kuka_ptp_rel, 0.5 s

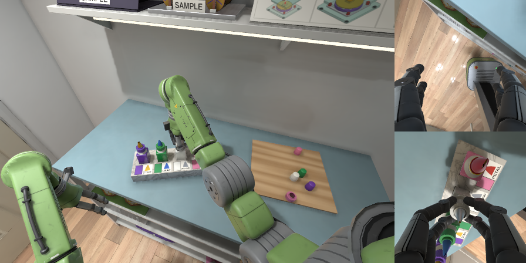R joints -19 24 69 20 119 149 -60, 583 -24 134, 0 0 -100, -95 -31 0, 11, tips 19 -13 146, 18 14 145, -18 14 146, -18 -15 146. L joints 23 -39 96 61 74 -164 141, 395 335 74, 0 0 -100, 0 -100 0, 126, tips 18 74 147, 18 -74 147, -18 -74 147, -18 74 147. Torso joints 690. Base. Head -10 45. Camera 114 -12 669, 70 -12 -71, -17 -99 0

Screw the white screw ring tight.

R: PTP_REL {A1 0.03, A2 -0.20, A3 -1.12, A4 1.26, A5 0.23, A6 -0.23, A7 58.93}
R: GRIP(0.0)
L: PTP_REL {A1 0.02, A2 0.28, A3 -1.04, A4 0.68, A5 -0.33, A6 0.36, A7 -0.35}
SET_torso({t1 3.1})
